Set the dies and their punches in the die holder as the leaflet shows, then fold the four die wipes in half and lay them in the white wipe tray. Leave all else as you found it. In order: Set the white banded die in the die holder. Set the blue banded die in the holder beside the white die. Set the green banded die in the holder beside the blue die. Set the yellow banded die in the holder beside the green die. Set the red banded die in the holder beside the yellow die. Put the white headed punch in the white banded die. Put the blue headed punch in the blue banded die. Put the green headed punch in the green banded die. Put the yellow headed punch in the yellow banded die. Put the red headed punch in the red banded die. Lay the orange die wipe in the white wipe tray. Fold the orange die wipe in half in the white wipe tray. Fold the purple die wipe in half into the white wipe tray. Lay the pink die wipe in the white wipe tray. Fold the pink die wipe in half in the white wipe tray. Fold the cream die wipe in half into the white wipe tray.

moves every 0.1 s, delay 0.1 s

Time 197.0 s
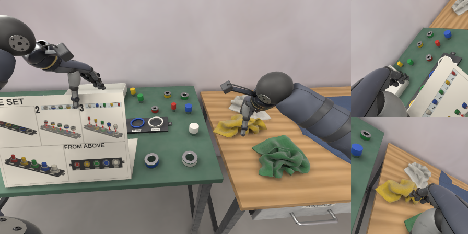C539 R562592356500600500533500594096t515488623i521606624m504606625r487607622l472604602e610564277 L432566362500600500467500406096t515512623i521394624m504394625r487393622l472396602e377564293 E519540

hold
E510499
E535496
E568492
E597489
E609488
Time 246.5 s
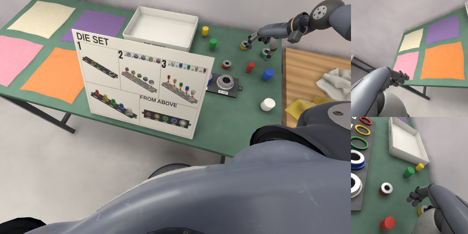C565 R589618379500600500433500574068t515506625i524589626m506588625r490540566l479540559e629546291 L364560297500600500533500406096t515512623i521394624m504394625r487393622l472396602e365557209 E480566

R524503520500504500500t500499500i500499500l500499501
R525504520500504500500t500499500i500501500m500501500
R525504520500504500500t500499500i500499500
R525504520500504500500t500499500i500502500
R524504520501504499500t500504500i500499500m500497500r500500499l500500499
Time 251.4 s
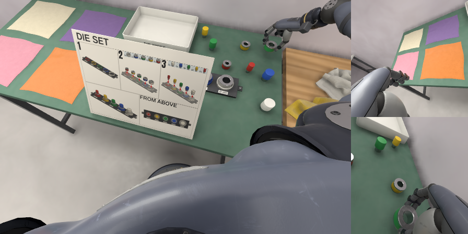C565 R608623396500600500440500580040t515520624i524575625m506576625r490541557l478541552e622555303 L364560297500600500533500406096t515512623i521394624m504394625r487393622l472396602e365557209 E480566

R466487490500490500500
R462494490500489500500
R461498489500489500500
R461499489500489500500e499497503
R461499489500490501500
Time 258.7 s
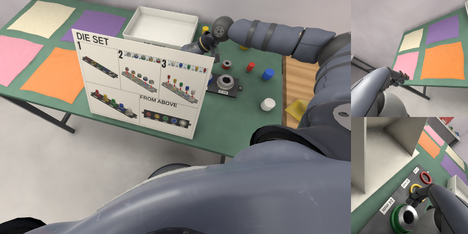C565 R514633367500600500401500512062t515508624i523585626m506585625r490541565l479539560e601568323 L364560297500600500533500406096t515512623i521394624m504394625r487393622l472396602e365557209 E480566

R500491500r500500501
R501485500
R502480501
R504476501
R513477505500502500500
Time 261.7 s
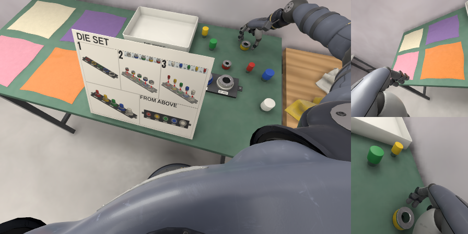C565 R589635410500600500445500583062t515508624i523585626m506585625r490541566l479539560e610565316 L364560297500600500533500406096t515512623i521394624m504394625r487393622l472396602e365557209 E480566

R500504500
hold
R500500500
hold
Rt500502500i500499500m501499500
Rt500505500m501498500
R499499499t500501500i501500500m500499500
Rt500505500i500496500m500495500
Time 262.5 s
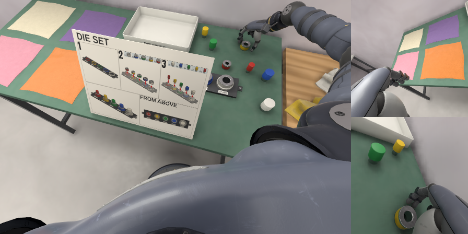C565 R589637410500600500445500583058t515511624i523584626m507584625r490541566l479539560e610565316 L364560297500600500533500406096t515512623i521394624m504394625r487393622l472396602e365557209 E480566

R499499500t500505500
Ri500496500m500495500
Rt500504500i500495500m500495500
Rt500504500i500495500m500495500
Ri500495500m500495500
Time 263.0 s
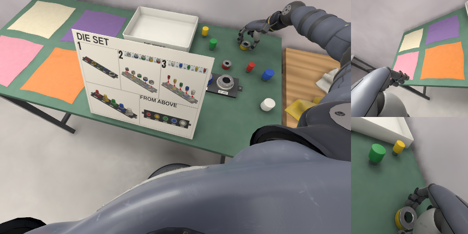C565 R588636410500600500445500583047t515516624i524579626m506578625r490541566l479539560e610565316 L364560297500600500533500406096t515512623i521394624m504394625r487393622l472396602e365557209 E480566

Rt500503500i500494500m500495500
Rt500504500i500494500m500501500
Ri500494500m500501500
Rt500501500i500499500
Rt501508499i499495499m500494499r500500499l500500499
Rt502519495i499489497m500489497r500500497l500500498
Rt503528492i498484496m499485496l500500497
Rt502526492m499487496r500500497l501500497
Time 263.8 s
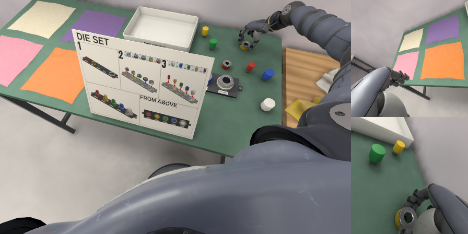C565 R588636410500600500445500583035t515522624i524572625m506573625r491541563l479539557e610565316 L364560297500600500533500406096t515512623i521394624m504394625r487393622l472396602e365557209 E480566

Rt501519495i498488497m500490497r499500497
Rl501501497
Rr500500497
Rl500500498
Rr500501497l500500498
R501498500
R501495500
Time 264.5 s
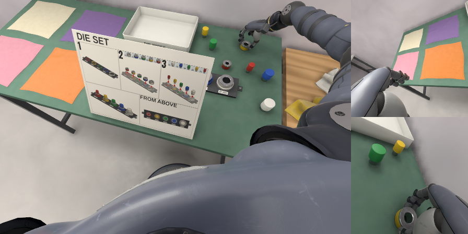C565 R588636410500600500445501583035t515522624i524571625m506573625r490541558l479540553e610565316 L364560297500600500533500406096t515512623i521394624m504394625r487393622l472396602e365557209 E480566

R500489500m500491498r500501498l500501499
R499482500l500501499
R498475499m500490497
R496470497t502522495i499487497m500489497r499501499l500501499
R490472492500497500500t502525493i499486496m500488496
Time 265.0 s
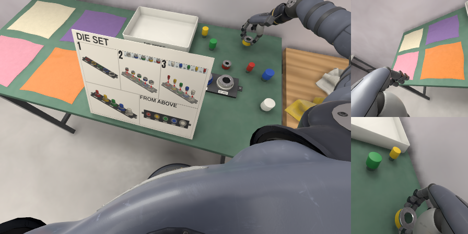C565 R588626409500600500445500583035t515522624i524571625m506573625r490542556l478541551e613561314 L364560297500600500533500406096t515512623i521394624m504394625r487393622l472396602e365557209 E480566

R482478487500492501500t503527492i498484496m499486496
R475486482500488501500t503528491
R470493479500486500500
R468497477500486500500i498485496
R469498477500486500500
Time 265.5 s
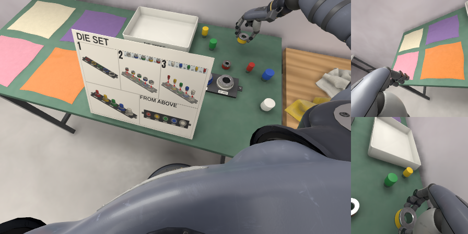C565 R574620400500600500428500569035t515522624i524571625m505573625r489543556l478541551e616558311 L364560297500600500533500406096t515512623i521394624m504394625r487393622l472396602e365557209 E480566

R470498478499487501500e502497498
R469498478499487501500e500497501
R468498478500486500500
R468499477500486500500
R468499478500486501500
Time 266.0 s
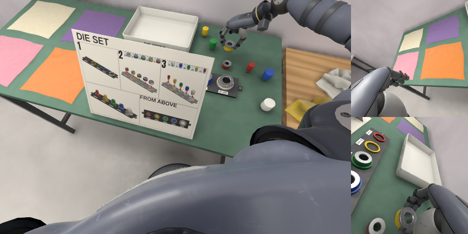C565 R556619388500600500413500549035t515522624i524571625m505573625r489543556l478541551e617557310 L364560297500600500533500406096t515512623i521394624m504394625r487393622l472396602e365557209 E480566

R468498479500486501500
R467498482500488500500
R465499486500490500500
R463500490499491500500
R462501494499492500500e483504517
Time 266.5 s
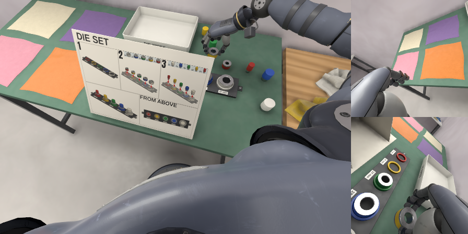C565 R537619379500600500404500528035t515522624i524571625m505573625r489543556l478541551e612561315 L364560297500600500533500406096t515512623i521394624m504394625r487393622l472396602e365557209 E480566

R462501496500493501500
R462501496500494501500
R462501496500494500500
R462501496501493500500
R462502495501494500500
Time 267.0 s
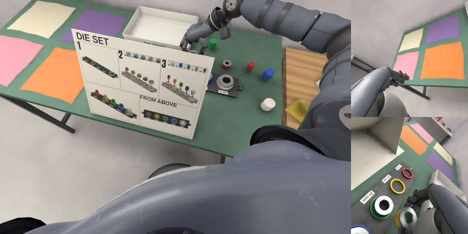C565 R516620377499600500401500515035t515522624i524571625m505573625r489543556l478541551e600564325 L364559297500600500533500406096t515512623i521394624m504394625r487393622l472396602e365557209 E480566

R463503495500496500500
R465503494500498500500
R467504493500499500500t502527492m501486495e479503511
R473504494500499500500e482501509
R479503495
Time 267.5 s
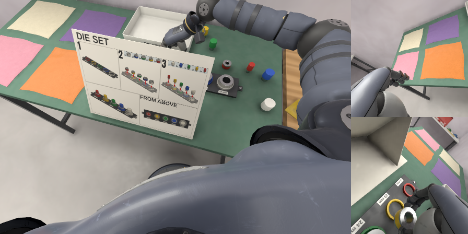C565 R498623374500600500401500510035t515522624i524571625m507573625r489543556l478541551e588567332 L364560297500600500533500406096t515512623i521394624m504394625r487393622l472396602e365557209 E480566

R485501496
R491500497
R496500499501500501500
hold
hold
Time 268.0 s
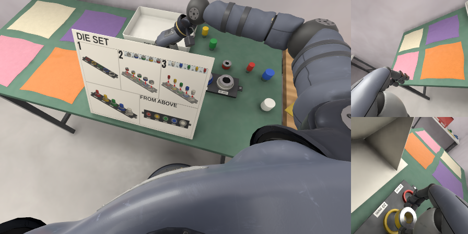C565 R493623373499600500401499510035t515522624i524571625m507573625r489543556l478541551e585568333 L364560297500600500533500406096t515512623i521394624m504394625r487393622l472396602e365557209 E480566

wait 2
R500500499
R500502499
R500504499
R500505499
R499505499
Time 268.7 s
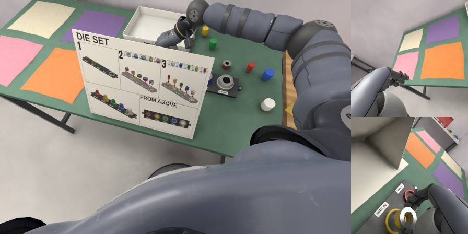C565 R493625373499600500401499510035t515522624i524571625m507573625r489543556l478541551e585569333 L364560297500600500533500406096t515512623i521394624m504394625r487393622l472396602e365557209 E480566

R499504499
R500504499
R500505499
R500505499
R500505500
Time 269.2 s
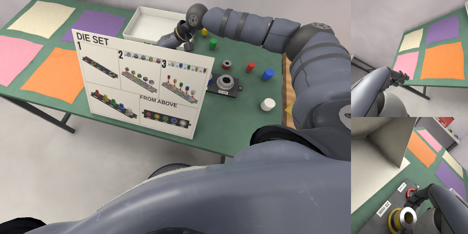C565 R492628373499600500401499510035t515522624i524571625m507573625r489543556l478541551e584570333 L364560297500600500533500406096t515512623i521394624m504394625r487393622l472396602e365557209 E480566

R501504500
R501504500
R500505500
R500505500
R500504499
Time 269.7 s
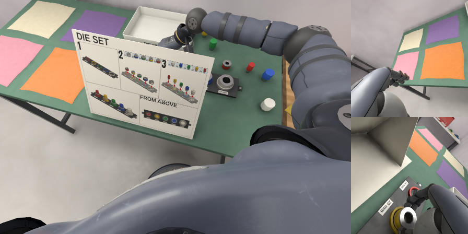C565 R492631373499600500401499510035t515522624i524571625m507573625r489543556l478541551e584572332 L364560297500600500533500406096t515512623i521394624m504394625r487393622l472396602e365557209 E480566

R500504499
R500504500
R500503500
hold
hold
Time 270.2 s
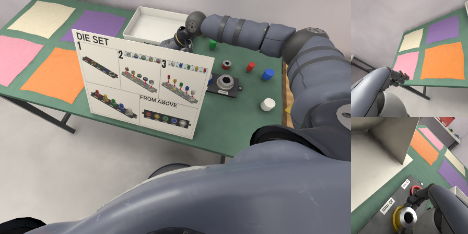C565 R492633373499600500401499510035t515522624i524571625m507573625r489543556l478541551e584573332 L364560297500600500533500406096t515512623i521394624m504394625r487393622l472396602e365557209 E480566

R500501500t502514497i499492499m500493498
Rt501500500i500499500m500499500
Rt500499500i500502500m500501500
Rt500498500i500503500m500503500
Rt500497500i500504500m500504500
Rt500492500i500507500m500508500r500499502l500499501
Rt500490500i500509500m500508500r501497503l501497503
Rt500493500i499507500r500498506l501498505
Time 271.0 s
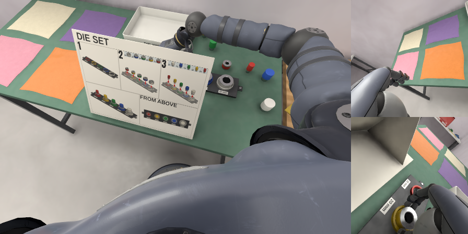C565 R492634373499600500401499510048t515515624i524577626m507579626r490542557l478541552e584573332 L364560297500600500533500406096t515512623i521394624m504394625r487393622l472396602e365557209 E480566

Rt500497500r500499504l501499503
Rm499500500r500500503l500500502
Rr500500502l500501503
Rr500500502
Rt500501500r500500502l500501503
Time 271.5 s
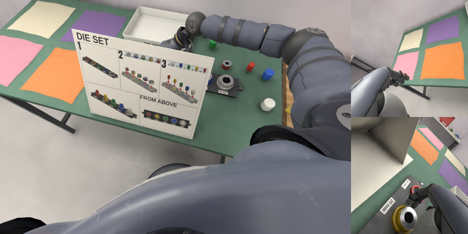C565 R492634373499600500401499510058t515510624i523583626m506583625r490540563l478540557e584573332 L364560297500600500533500406096t515512623i521394624m504394625r487393622l472396602e365557209 E480566

Rr500500502l500500502
Rr500500502
R501498500r500500502l501499501
R501496500
R500492500
R500487500
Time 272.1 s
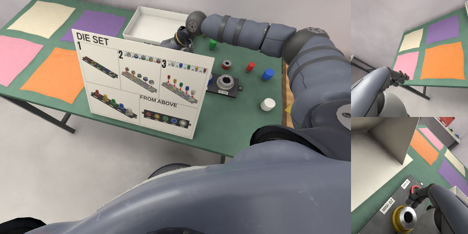C565 R493632373499600500401499510057t515511624i523583626m506583625r490540566l479539560e584572332 L364560297500600500533500406096t515512623i521394624m504394625r487393622l472396602e365557209 E480566

R501482500
R504478500
R513479501e511487499
R526485503
R536492504499501499500
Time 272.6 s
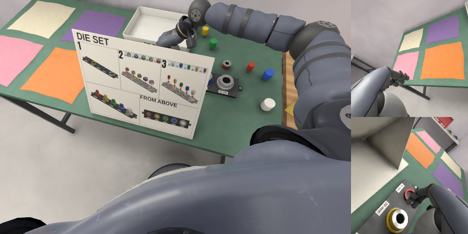C565 R497622373499600501401499510057t515511624i523583626m506583625r490540566l479539560e590567331 L364560297500600500533500406096t515512623i521394624m504394625r487393622l472396602e365557209 E480566

R539497504
R538500505500501500500
R538501505
R538500505500501500500
R539501505
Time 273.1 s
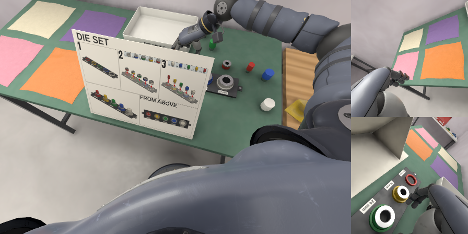C565 R518621376500600500401500512057t515511624i523583626m506583625r490540566l479539560e603565323 L364560297500600500533500406096t515512623i521394624m504394625r487393622l472396602e365557209 E480566

R539500505
R539500505499501499500e517491487
R538500505
R538500505500501500500
R538501504500501500500
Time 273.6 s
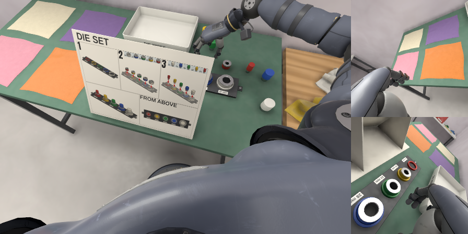C565 R539621378500600500401500514057t515511624i523583626m506583625r490540566l479539560e612561315 L364560297500600500533500406096t515512623i521394624m504394625r487393622l472396602e365557209 E480566

R539500504500501500500
R537504505
R534510504500501499500
R526517503
R513523502
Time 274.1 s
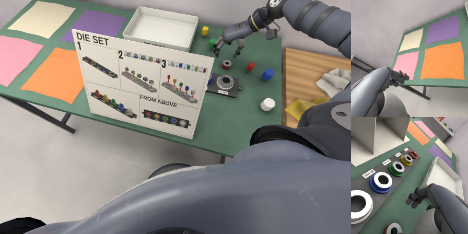C565 R559624380500600500401500516057t515511624i523583626m506583625r490540566l479539560e616560310 L364560297500600500533500406096t515512623i521394624m504394625r487393622l472396602e365557209 E480566

R504525501
R501521500
R500515500
R500509499
R500504500
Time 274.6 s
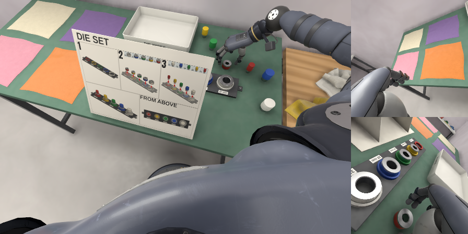C565 R561635380501600500401501516057t515511624i523583626m506583625r490540566l479539560e615564311 L364560297500600500533500406096t515512623i521394624m504394625r487393622l472396602e365557209 E480566

hold
hold
hold
R499501499t500503500i500499500m500498500
R499502500t501511499i500495499m500495499r500500498l500500498
R499502500t500505500i500496500m500495500r500500501l500500499
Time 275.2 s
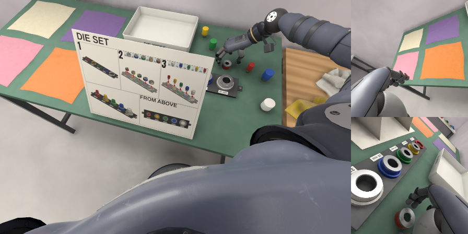C565 R561636380501600500401501516055t515512624i523582626m506582625r490540566l479539560e615564311 L364560297500600500533500406096t515512623i521394624m504394625r487393622l472396602e365557209 E480566

Rt500504500i500495500m500495500r500500501
Rt500502500i500495500m500496500r500500501l500500501
Rt500503500i500495500m500495500
Rt500503500i500495500m500495500
Rt500503500i500495500m500495500
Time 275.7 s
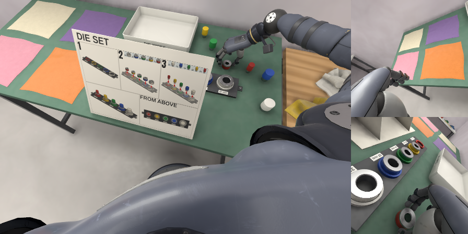C565 R561636380501600500401501516040t515519624i523574625m506574625r490540566l479539559e615564311 L364560297500600500533500406096t515512623i521394624m504394625r487393622l472396602e365557209 E480566

Rt500503500i500495500m500495500
Rt500504500i500495500m500495500
Ri500499500m501500500
Rt500509499i500496499m500496499r500500499l500500499
Rt501519495i499491497m500491496r500500497l501500497
Rt502528491i498486496m499486495
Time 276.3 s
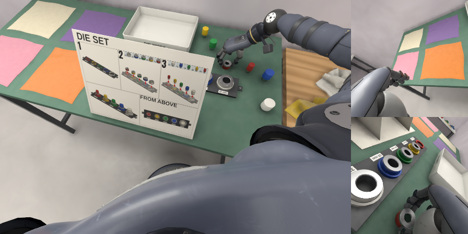C565 R561636380501600500401501516032t515523624i524570625m506570625r490540566l478539559e615564311 L364560297500600500533500406096t515512623i521394624m504394625r487393622l472396602e365557209 E480566

Rr500500497
Rt503527491i498485496m500485495r500500497l501501497
hold
Rr500500497
R500499500r500500497l500500498
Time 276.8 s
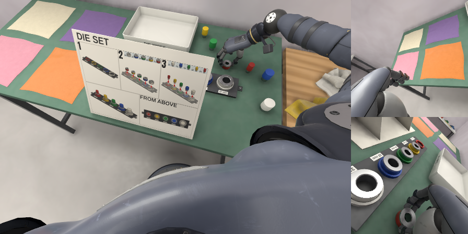C565 R561636380501600500401501516030t516524624i524569625m506569625r490540561l479540554e615564311 L364560297500600500533500406096t515512623i521394624m504394625r487393622l472396602e365557209 E480566

R500497500
R500493500r500501497l500500498e502494499
R500487500e503491499
R499481500
R498474500r499501499l500501499
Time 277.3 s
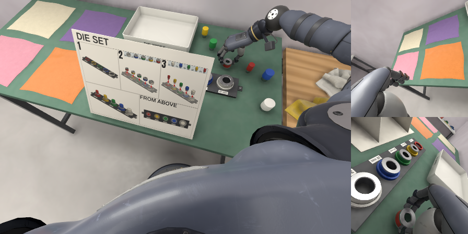C565 R561631380501600500401501516030t516524624i524569625m506569625r490541557l479540552e616561311 L364560297500600500533500406096t515512623i521394624m504394625r487393622l472396602e365557209 E480566

R495470500
R483474500
R471482500t502527491r500502499l500501499
R464490501500499500500
R462496502500498501500
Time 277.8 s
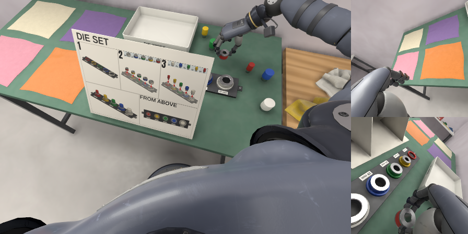C565 R550620381501600500401501515030t516524624i524569625m506569625r490543556l478542551e614560314 L364560297500600500533500406096t515512623i521394624m504394625r487393622l472396602e365557209 E480566

R461499501500498501500
R462500501
R462500500500499500500e481503517
R461499500500498500500e480502517
R461499501e479504516
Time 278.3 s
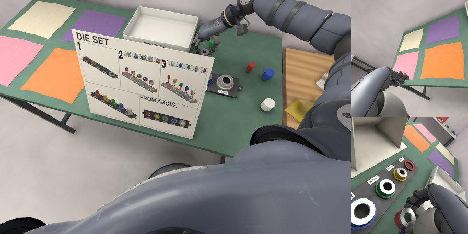C565 R528620382500600500401500512030t516524624i524569625m506569625r490543556l478542551e604563323 L364560297500600500533500406096t515512623i521394624m504394625r487393622l472396602e365557209 E480566

R462500501500499500500e478505515
R462499501500499501500e476503516
R462499500500498501500e476504514
R462499500
R462500500501499500500
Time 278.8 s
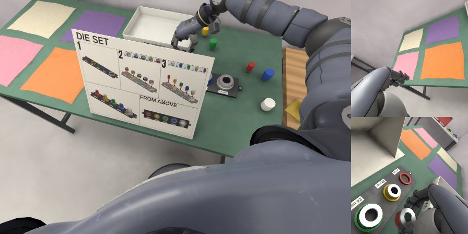C565 R507620382500600499400500509030t516524624i524569625m506569625r490543556l478542551e590565331 L364559297500600500533500406096t515512623i521394624m504394625r487393622l472396602e365557209 E480566

R462501499501499500500
R462501498500499500500
R462502496500499500500
R462503495
R465503495e474501507
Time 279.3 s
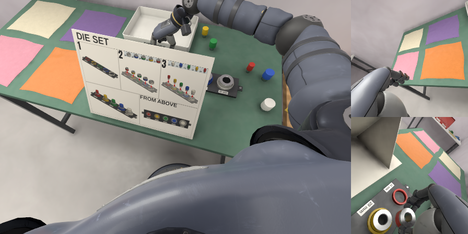C565 R486622381500600499400500508030t516524624i524569625m506569625r490543556l478542551e574568337 L364559297500600500533500406096t515512623i521394624m504394625r487393622l472396602e365557209 E480566

R469502496e476499506
R474502497500499500500e479500504
R480501497
R487500498
R493500499
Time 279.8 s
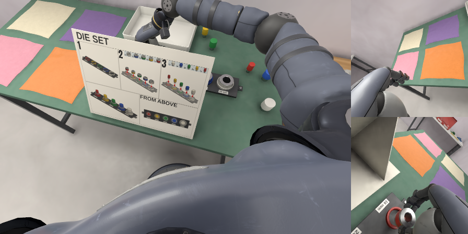C565 R473623380500600499400500507030t516524624i524569625m506569625r490543556l478542551e564568339 L365559297500600500533500406096t515512623i521394624m504394625r487393622l472396602e365557209 E480566

R497500499
hold
R500499500
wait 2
R500500499
R500501499
R500503499
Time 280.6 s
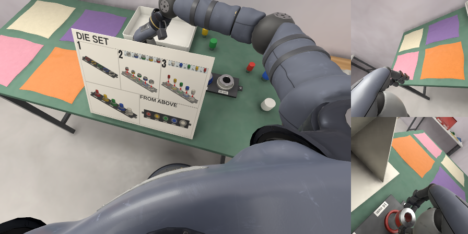C565 R472623379500600499400500507030t516524624i524569625m506569625r490543556l478542551e563568339 L364559297500600500533500406096t515512623i521394624m504394625r487393622l472396602e365557209 E480566

R500504499
R499504499
R499504500
R500505500
R500505499
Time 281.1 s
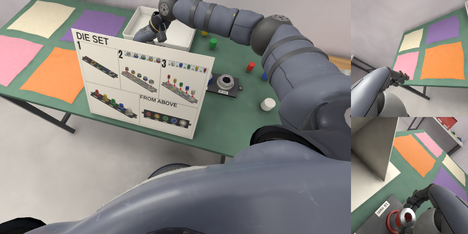C565 R471626379500600499400500507030t516524624i524569625m506569625r490543556l478542551e562570339 L364559297500600500533500406096t515512623i521394624m504394625r487393622l472396602e365557209 E480566

R500505499
R500505499
R500504500
R500504500
R500504500
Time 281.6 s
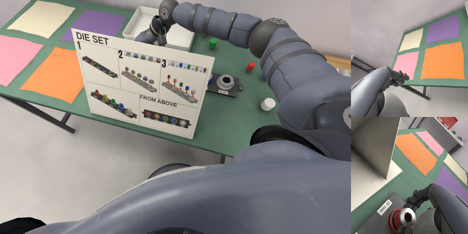C565 R471629379500600499400500507030t516524624i524569625m506569625r490543556l478542551e562571339 L364559297500600500533500406096t515512623i521394624m504394625r487393622l472396602e365557209 E480566

R500505500
R500505500
R500504500
R500504499
R501504499
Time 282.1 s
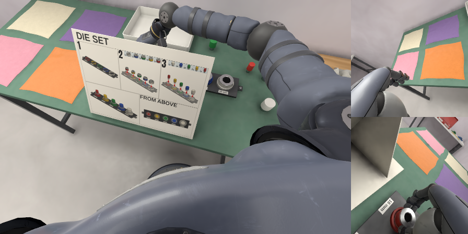C565 R471632379500600499400500507030t516524624i524569625m506569625r490543556l478542551e561573338 L364559297500600500533500406096t515512623i521394624m504394625r487393622l472396602e365557209 E480566

R501503500
R500502500
hold
hold
R500501500t501514497i499493499m500493498
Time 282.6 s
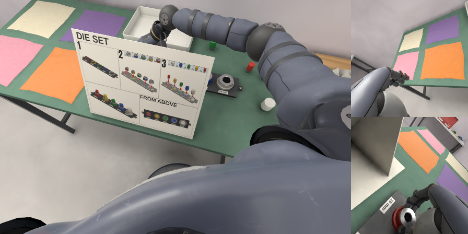C565 R471633379500600500400500507032t516522624i524569626m506569626r490543556l478542551e561573338 L364559297500600500533500406096t515512623i521394624m504394625r487393622l472396602e365557209 E480566

Rt501500500i500499500m500499500
Rt500499500i500502500m500501500
Rt500498500i500503500m500503500
R501501500t500497500i500504500m500504500
Rt500493500i500508500m500508500r500499502l500499501
Rt499490500i500509500m500513500r500497503l501498505
Rt499493500m500513500r500498506l500499504
Rm500507500r500499504l501498504
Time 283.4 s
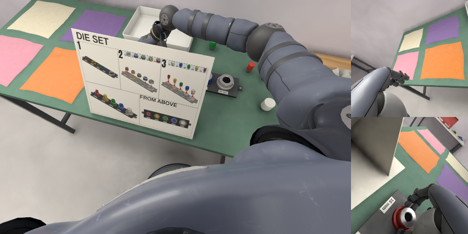C565 R471633379500600499400500507050t515514624i524579625m506580625r490541558l478540553e561574338 L364559297500600500533500406096t515512623i521394624m504394625r487393622l472396602e365557209 E480566

Rm499500500l500499504
Ri500501500m500497500r500500502l501499504
Rr500500502
Rr500500502
Rr500500502l500500501
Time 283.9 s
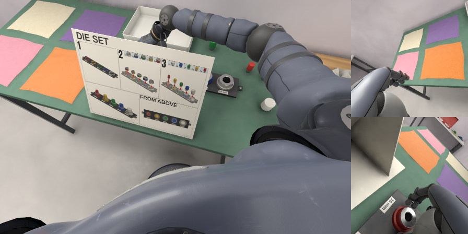C565 R471633379500600499400500507054t515512624i524581625m506582625r490540564l479539559e561574338 L364559297500600500533500406096t515512623i521394624m504394625r487393622l472396602e365557209 E480566

Rr500500502
R500498500r500500502
R500496500
R500492500
R500487500
R502481499
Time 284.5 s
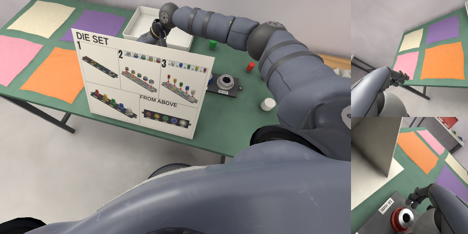C565 R471630379500600500400500507054t515512624i524581625m506582625r490540566l479539559e561572338 L364559297500600500533500406096t515512623i521394624m504394625r487393622l472396602e365557209 E480566

R506476498e510486503
R515478497e518486501
R528485494
R536492492
R539496492
